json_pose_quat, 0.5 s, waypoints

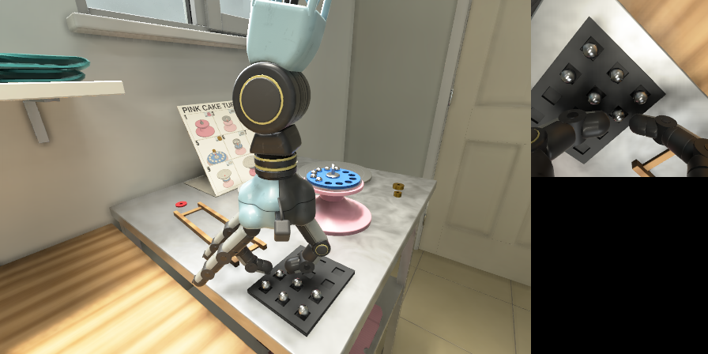R 560 247 21, 0 0 -100, 65 76 0, 19, tips 0 -22 158, 30 125 157, 0 20 160, -30 124 157. Base. Camera 311 463 315, 73 -58 -35, -63 -77 -4
{"arm": {"position": [0.560, 0.247, 0.021], "rotation": [0.002, 0.349, 0.937, -0.001], "gripper": 0.019, "thumb": [0.000, -0.022, 0.158], "index": [0.030, 0.125, 0.157], "middle": [0.000, 0.020, 0.160], "ring": [-0.030, 0.124, 0.157]}, "base": [0.000, 0.000, 0.000]}

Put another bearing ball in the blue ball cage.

{"arm": {"position": [0.559, 0.247, 0.014], "rotation": [0.003, 0.348, 0.937, 0.001], "gripper": 0.015, "thumb": [0.000, -0.019, 0.158], "middle": [0.000, 0.016, 0.160]}}
